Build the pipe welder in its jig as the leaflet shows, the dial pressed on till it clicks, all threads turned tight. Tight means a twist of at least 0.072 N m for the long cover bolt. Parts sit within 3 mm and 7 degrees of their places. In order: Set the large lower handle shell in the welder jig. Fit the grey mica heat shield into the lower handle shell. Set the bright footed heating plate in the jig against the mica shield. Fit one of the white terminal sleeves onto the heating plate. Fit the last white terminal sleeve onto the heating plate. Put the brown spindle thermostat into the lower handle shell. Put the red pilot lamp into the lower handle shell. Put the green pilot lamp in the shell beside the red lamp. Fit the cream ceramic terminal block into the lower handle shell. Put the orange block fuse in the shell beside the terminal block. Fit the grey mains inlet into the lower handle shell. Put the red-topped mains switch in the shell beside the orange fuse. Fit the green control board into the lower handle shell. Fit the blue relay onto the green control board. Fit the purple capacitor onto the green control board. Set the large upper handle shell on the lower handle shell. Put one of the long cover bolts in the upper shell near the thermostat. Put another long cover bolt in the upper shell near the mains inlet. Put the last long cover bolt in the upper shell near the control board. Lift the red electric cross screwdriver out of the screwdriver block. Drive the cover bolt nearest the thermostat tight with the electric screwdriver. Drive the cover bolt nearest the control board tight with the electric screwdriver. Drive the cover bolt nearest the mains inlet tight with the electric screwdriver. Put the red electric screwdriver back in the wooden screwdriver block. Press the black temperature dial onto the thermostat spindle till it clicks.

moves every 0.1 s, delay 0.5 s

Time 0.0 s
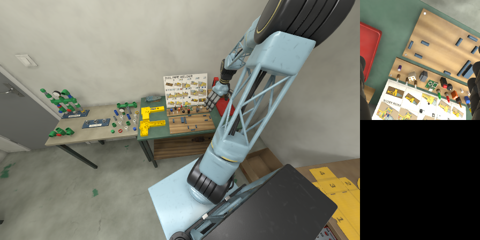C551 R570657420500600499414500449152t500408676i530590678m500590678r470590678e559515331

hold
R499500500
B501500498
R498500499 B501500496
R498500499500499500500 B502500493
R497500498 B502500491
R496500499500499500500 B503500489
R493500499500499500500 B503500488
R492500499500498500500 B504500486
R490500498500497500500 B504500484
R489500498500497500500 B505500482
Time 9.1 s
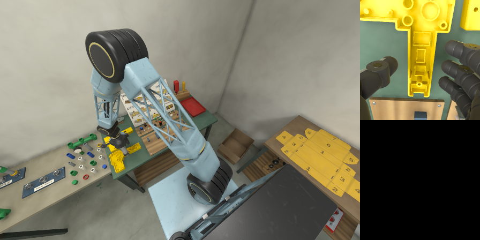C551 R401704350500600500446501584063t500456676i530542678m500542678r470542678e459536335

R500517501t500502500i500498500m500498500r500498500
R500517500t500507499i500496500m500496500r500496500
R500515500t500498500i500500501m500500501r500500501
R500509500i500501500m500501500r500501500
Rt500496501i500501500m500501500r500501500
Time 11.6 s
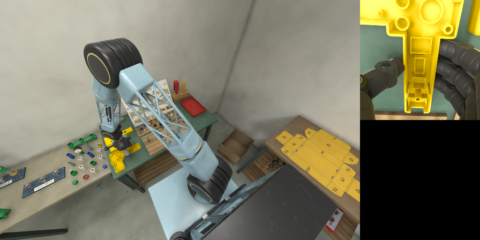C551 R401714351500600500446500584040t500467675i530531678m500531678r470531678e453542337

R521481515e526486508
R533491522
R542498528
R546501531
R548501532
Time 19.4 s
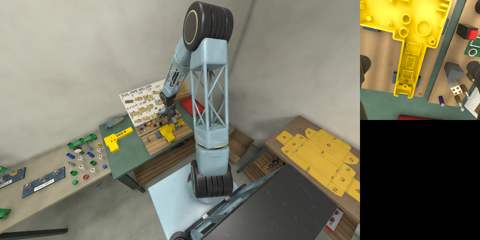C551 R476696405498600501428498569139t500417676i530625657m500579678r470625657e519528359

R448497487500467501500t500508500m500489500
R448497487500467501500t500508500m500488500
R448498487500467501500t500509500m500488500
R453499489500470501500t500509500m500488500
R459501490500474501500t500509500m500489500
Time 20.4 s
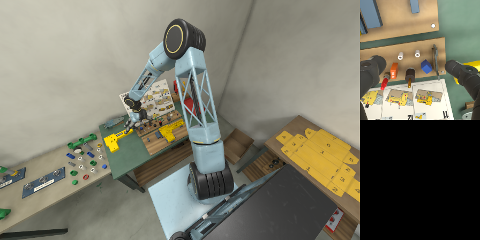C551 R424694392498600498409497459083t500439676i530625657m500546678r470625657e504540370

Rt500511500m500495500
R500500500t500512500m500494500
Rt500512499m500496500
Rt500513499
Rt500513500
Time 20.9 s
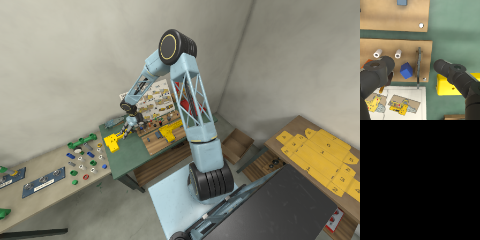C551 R417702391498600498416497446053t500452677i530625657m500528678r470625657e498549376

Rt500502499m500496499
Rt500507497i500496504m500486495r500498502
Rt500502500i500501500m500500499r500500499
Rt500504501m500504501
Ri500501499r500501499
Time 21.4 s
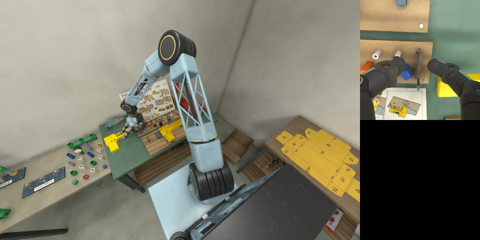C551 R417703391498600498416497446029t500469676i530625657m500521678r470625657e497549376

Rt500502500m500498500
R500503500t500501500m500500501
R500509499t500504500m500498501
R500514499t500504499m500497499r500502498
R500516500t500509497i500498501m500488495r500499501
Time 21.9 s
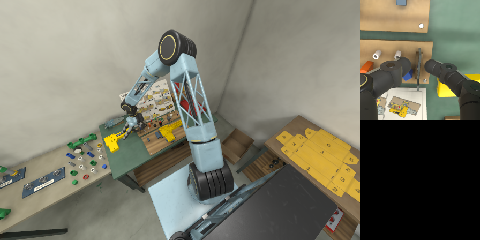C551 R417703391498600498416497446020t500475676i530624658m500518677r470621660e497549376

R500512500t500502500i500502498m500499500r500502498
R500507500t500502499i500502498m500497499r500502498
Rt500498502i500505496m500506503r500503497
Rt500499501i500505496r500504496
Rt500501501m500500501r500503497
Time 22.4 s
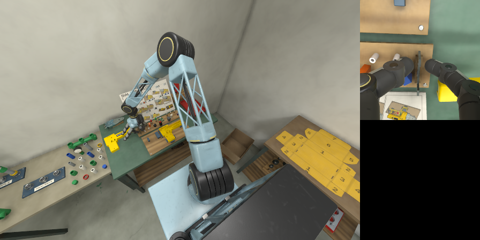C551 R417707391498600498416497446013t500479675i530623659m500516677r470622659e496551377

Rt500504500m500496500
Rt500505500m500495500
Rt500505500m500496500
Rt500504500m500495500r500504496
Rt500505500m500495500
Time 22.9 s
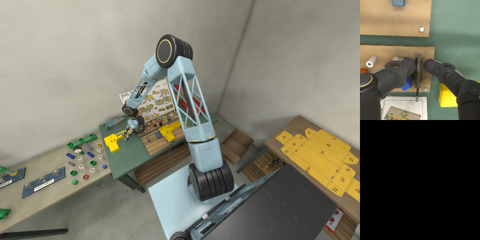C551 R417709391498600498416497446012t500481676i530623658m500516678r470621660e494553378

Rt500503498i500501499m500494497r500504497
Rt500508496i500497502m500486493r500500499
Rt500513493i500493506m500479488r500496503
Ri500491507m500480490r500492506
Rt500513494i500493505m500480490r500492506
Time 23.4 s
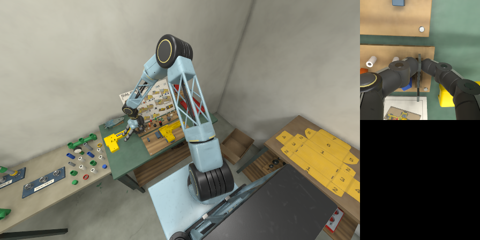C551 R417709391498600498416497446001t500486676i530623658m500511678r470620661e494553378

Ri500494504r500492506
Ri500494504r500492505
Ri500493504r500492505
Ri500494504r500492505
R500495500i500495503r500492505
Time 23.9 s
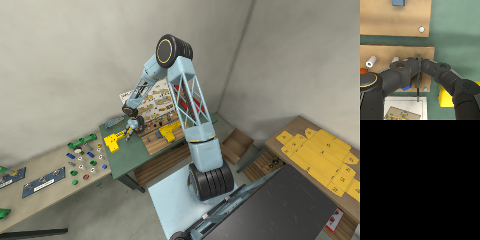C551 R417709391498600498416497446000t500488675i530614666m500509677r470616664e494553378

R500485500i500495502r500492504
R502476499i500498501r500495502
R504470499i500497501r500497501
R511473499i500496502r500497501
R521482498
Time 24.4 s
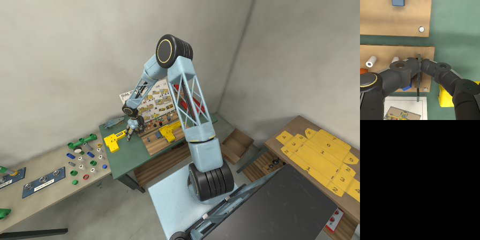C551 R417709391498600498416497446000t500488675i530605672m500509677r470604672e494553378

R534492496499500499500
R544498495498500498500i500497501e530489497
R551501494497500498500
R553501494
R553501494498501498500
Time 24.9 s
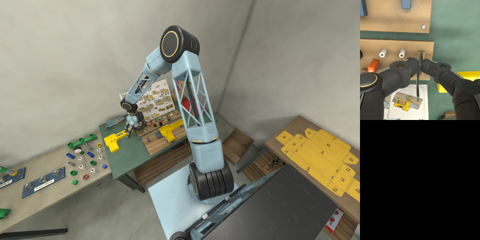C551 R420697390497600498416497446000t500488675i530599675m500509677r470596675e499546374

R552501494498501498500
R548501495498500498500
R540501496498500498500
R528502497
R515505498
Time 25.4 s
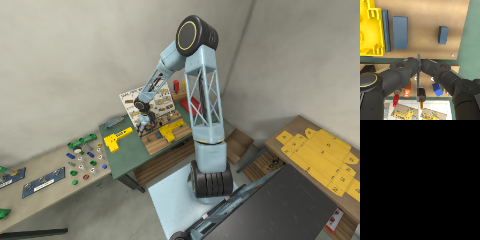C551 R444696387499600495416497446000t500488675i530595676m500509677r470595676e514539370

R507506499
hold
hold
hold
R500501500499500501500
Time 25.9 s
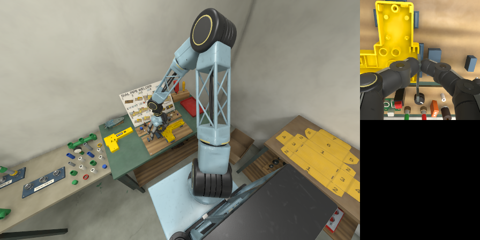C551 R464697385502600493415498447000t500488675i530595676m500509677r470595676e526534367

R500503500498500502500
R500505501
R500506501
R499506500
R500505500
R500504501
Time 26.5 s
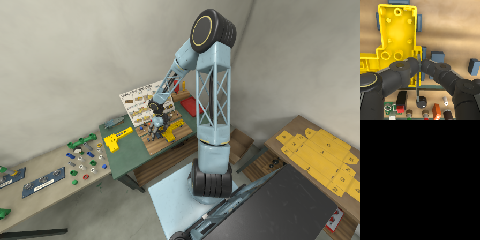C551 R465698385502600492415497447000t500488675i530595676m500509677r470595676e527535367

R499503502
R498503501
R499504500
R501506499502500502500
R502507498504500503500
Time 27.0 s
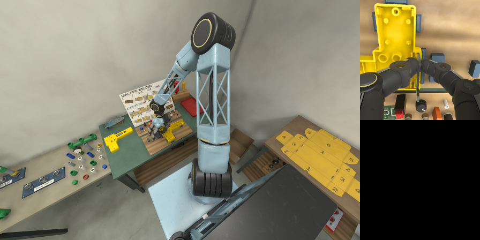C551 R465701385500600491415495447000t500488675i530595676m500509677r470595676e527537370

R502507498505500503500
R501507497505500503500
R501505498
hold
hold
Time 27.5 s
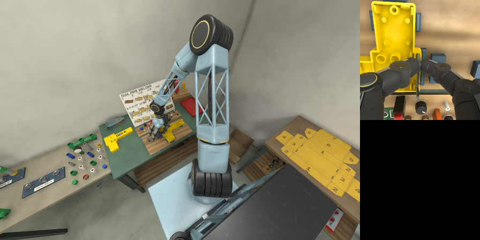C551 R465703385499600492415495447000t500488675i530595676m500509677r470595676e526538371

hold
Rt500509496m500484493
Rt500503499m500495498
Rt500499500m500501500
hold
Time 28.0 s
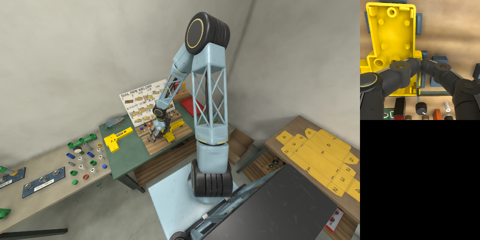C551 R465706384495600498416495447000t500488675i530595676m500509677r470595676e522536368

Rt500499500
Rt500499500m500500499
Rt500499499m500501499
Rt500499499
hold
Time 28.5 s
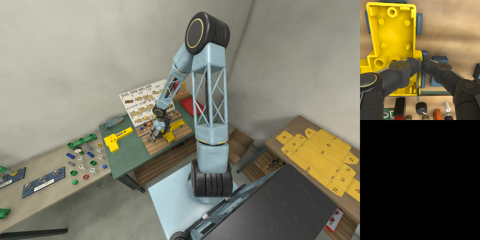C551 R465706384496600498416495447001t500486675i530595676m500511678r470595676e522536368

hold
Rt500499501i500512494m500502501r500512494
Ri500519489r500520489
Ri500520488r500520488
R500499500i500516489r500516489
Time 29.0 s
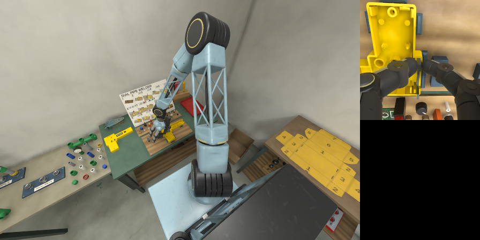C551 R465706384496600498416495447004t500485675i530595676m500512677r470595676e522536368

R500493500i500512491m500501500r500511491
R500487500i500508494r500507494e511493494
R500489499r500503497e509495495
Rr500505496e505498499
R500500500i500502498
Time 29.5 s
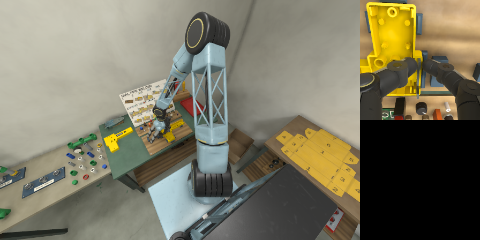C551 R465706384496600498416495447006t500484675i530614665m500514678r470615665e522536368

hold
Rt500499501m500501501r500501499
Rt500484505i500502498m500516504r500499500
Rt500448505i500500499m500548504r500497502
Rt500424495i500502497m500580493r500496502
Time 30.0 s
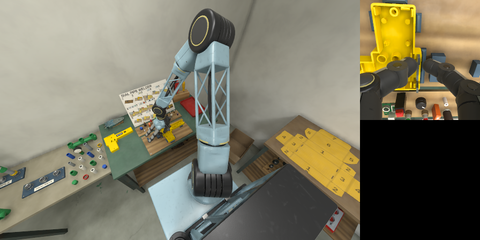C551 R465703384495600498416495447007t500484675i530623659m500514678r470623659e525534366

Rt500415478i500499499m500578484r500496502
Rt500437474i500503496r500497501
Ri500503495m500532482
Rt500484490i500505495m500516490
Rt500494496i500503496
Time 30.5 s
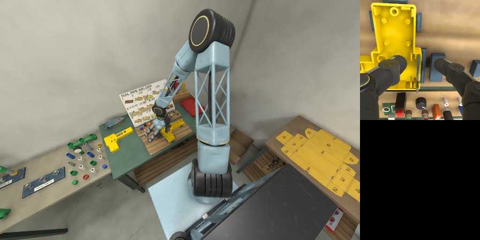C551 R466702384496600498416495447063t500457682i530620661m500543683r470622658e525534367

Rt500497497i500499500
R496499499t500515511i500480513m500483511r500483512
R487498498t500514511i500480513
R474497495t500514511i500484510r500485510
R460495492501499500500
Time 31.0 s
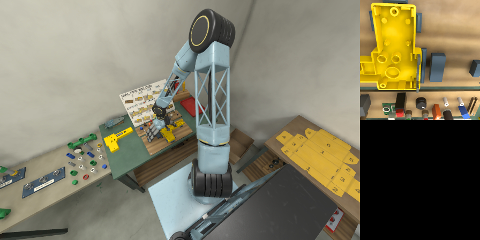C551 R466703384496600498416495447152t500383659i530621659m500617661r470619660e525534367

R451493490
R446492490501499500500
R445493490500499500500
R445492490500498501500e471508502
R445492489e471509502
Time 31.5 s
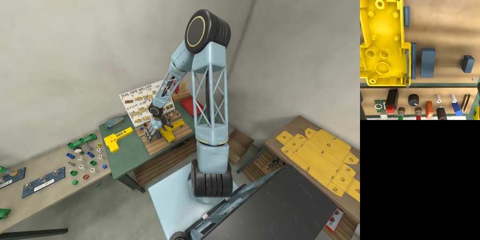C551 R458702383496600498416495447152t500395668i530602671m500602671r470602671e522534367

R445492489501499501500e469509500
R445493490501499500500e468511499
R445492490e468512499
R446493491501498501500
R448493495
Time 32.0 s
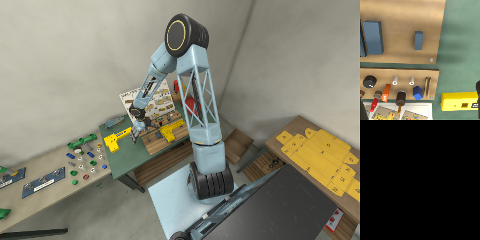C551 R431698378496600499417496444152t500397670i530601672m500601672r470601672e505537367

R450496500
R453497507500499501500
R457499513
R460499521501499501500
R463501527501499501500
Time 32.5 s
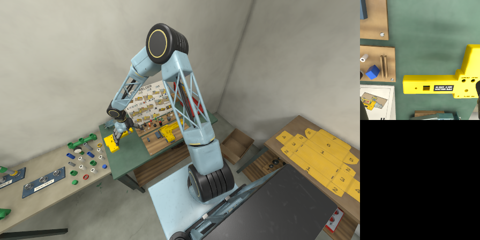C551 R403694373496600500418497442152t500397670i530601672m500601672r470601672e489542367

R466504534e486530515
R469506540500499502500
R471506546
R473506547501499502500
R474507547
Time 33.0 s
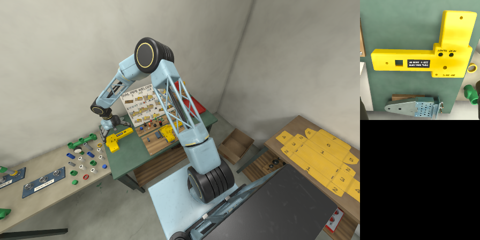C551 R380693380496600500419496441152t500397670i530601672m500601672r470601672e476553369

R476509544
R480510539501500502500
R484511532
R489510525
R492509518
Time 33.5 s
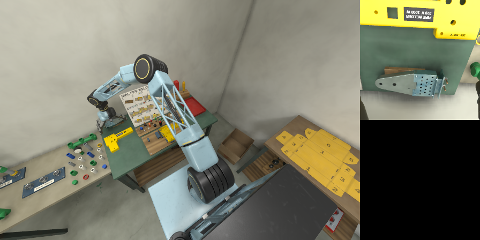C551 R364696401494600500420495440152t500397670i530601672m500601672r470601672e468570377

R496505510
R499501504
hold
hold
R498505502501502500500e500505501
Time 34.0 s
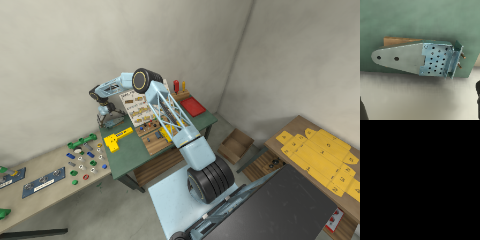C551 R355701418492600500420494440152t500397670i530601672m500601672r470601672e461586380

R497511503501504500500
R497517502500504500500
R498518501
R500518500
R501517500
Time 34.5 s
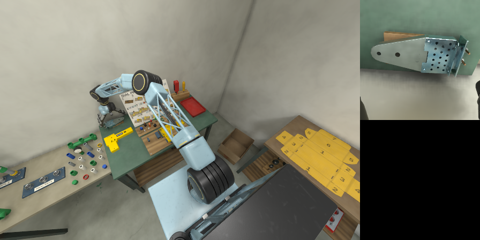C551 R354702420492600500420494440152t500397670i530601672m500601672r470601672e459589380

R500511500
hold
hold
Rt500501501i500497502m500499501r500497502
Rt500504503i500494504m500496503r500493504
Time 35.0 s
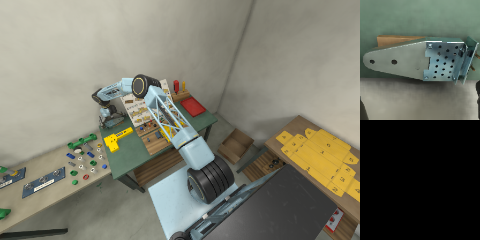C551 R353711421492600501418494443152t500397670i530601672m500601672r470601672e457595381

Rt500505503i500494504m500496503
Rt500507504i500493504m500495504r500494504
Rt500507504i500492503m500494504r500495503
Rt500505503i500492502m500493503r500494502
Rt500499499m500491502r500492501
Ri500499500m500492501
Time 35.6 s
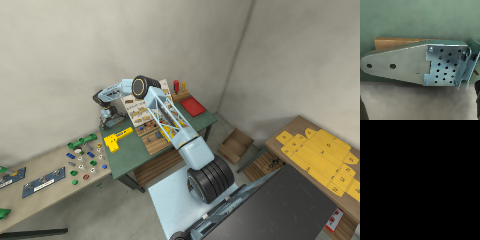C551 R353713421492600501418494443152t500398671i530599674m500600673r470599674e457596381

Rr500500499
Rt500508504i500496501m500498501r500497501
Rt500522509i500488504m500492504r500490504
Rt500536511i500481505m500484505r500482505
Rt500539510i500479505m500480505r500479505
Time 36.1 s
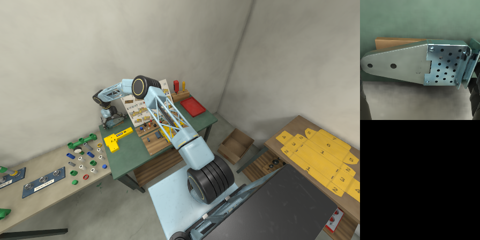C551 R353713421492600501418494443152t500403674i530589678m500590678r470589678e457596381

Rt500541511i500477505m500478505r500477505
hold
Rm500479504r500478504
R501501500500500501500
hold
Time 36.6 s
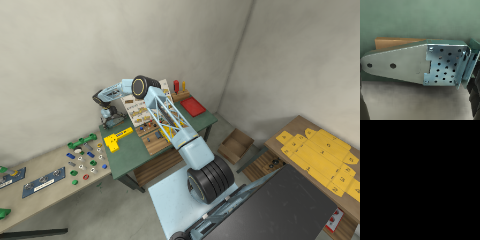C551 R353712421492600502418495443152t500405675i530587678m500587679r470586678e457596381

hold
Rt500530510i500484504m500485504r500485504
Rt500510505i500495502m500495502r500495502
Rt500499500i500501500m500501500r500501500
hold
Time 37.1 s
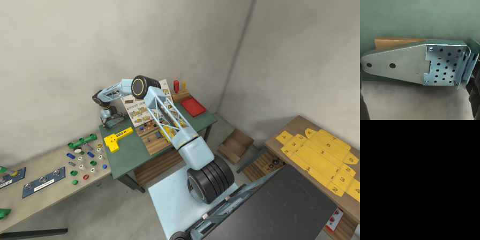C551 R353713421492600502418495443152t500405674i530586678m500585678r470585678e457596381

Rr500501500
Rt500501500i500500501m500501501
R500500500t500499499i500502501m500503501r500503501
Rt500496496i500508497m500509497r500508498
Rt500495496i500509496m500510496r500509497
Rt500497498i500506497m500509495r500506497
Rt500500501m500504497
Rt500503502m500499499
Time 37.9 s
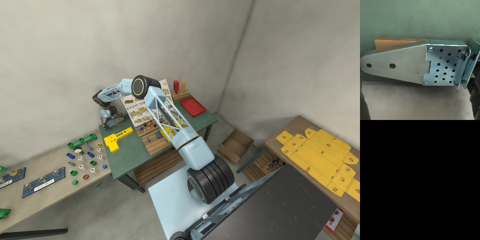C551 R353713421492600502418495443152t500402673i530588678m500588678r470588678e457596381

Rm500498501
hold
hold
hold
R501499501499500499500
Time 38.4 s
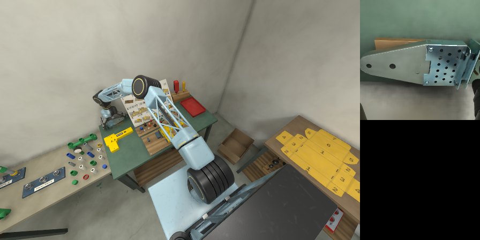C551 R353713421492600502418494443152t500398670i530597675m500599674r470597675e457596381

R502499501
R502499501499500499500
R502499501499500499500
R501499501
R501500501499500500500
hold
Rt500502502i500495503m500495503r500495503
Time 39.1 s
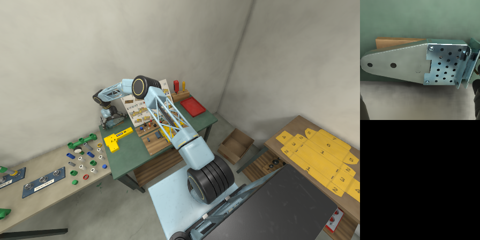C551 R354712421493600501418494443152t500401672i530597675m500597675r470597675e457596381

Rt500503502i500493503m500493503r500493503
Rt500505503i500493503m500493503r500493503
Rt500507503i500493501m500493501r500493501
R500500500t500505502i500501500m500501500r500496501
Rt500500499i500499501m500499501r500499501
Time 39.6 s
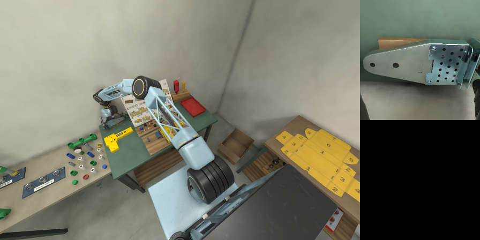C551 R354712422493600499418494443152t500401672i530597675m500597675r470597675e457597381

Rt500512505i500492503m500492503r500493503
Rt500526508i500483505m500482505r500484505
Rt500538510i500479506m500478506r500479506
hold
Rt500540510i500479504m500478504r500478504
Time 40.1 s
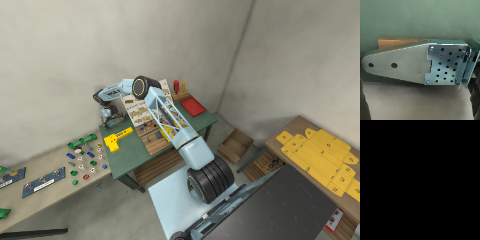C551 R354712422493600499418494443152t500405675i530590677m500590677r470589677e457597381

hold
Rr500479504
hold
hold
R501490499
R502481498
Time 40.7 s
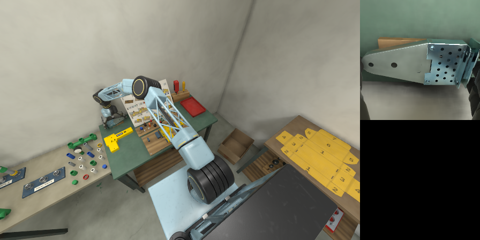C551 R354712422493600500418494443152t500407675i530588679m500587679r470587679e457597381

R504475494500503501500
R507476487500507501500
R513481475499513500500
R519483465499518500500
R525484457500523500500e515452487
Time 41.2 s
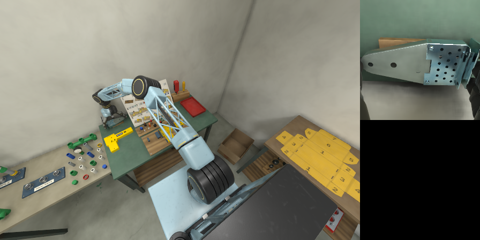C551 R355710421494600500418495443152t500406675i530587678m500586678r470586678e457596381

R528485455500526500500e514449481
R531487456499529500500e511450476
R534489459499532500500e509452472
R538492462499536500500
R541495465499538500500
